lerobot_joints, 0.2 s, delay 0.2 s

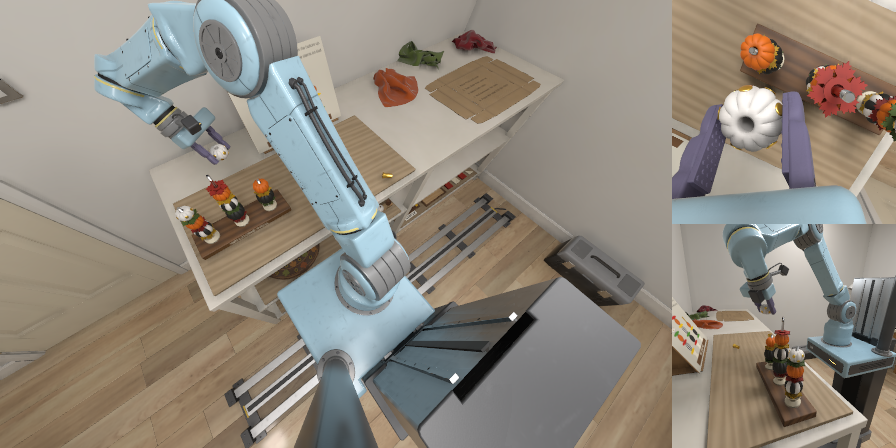R joints -5 37 28 83 -58 120 -39, 495 158 283, -45 -31 -84, -57 82 0, 41. Torso joints 554. Camera -8 148 702, 37 -27 -89, -58 -81 0
{"j1.pos": -5.3, "j2.pos": 36.8, "j3.pos": 28.3, "j4.pos": 83.2, "j5.pos": -58.2, "j6.pos": 120.5, "j7.pos": -39.2, "grip.pos": 57, "t1.pos": 554.4}

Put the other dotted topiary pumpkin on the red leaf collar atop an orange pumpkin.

{"j1.pos": -11.3, "j2.pos": 38.7, "j3.pos": 28.0, "j4.pos": 76.3, "j5.pos": -60.5, "j6.pos": 128.2, "j7.pos": -40.7, "grip.pos": 46, "t1.pos": 554.4}
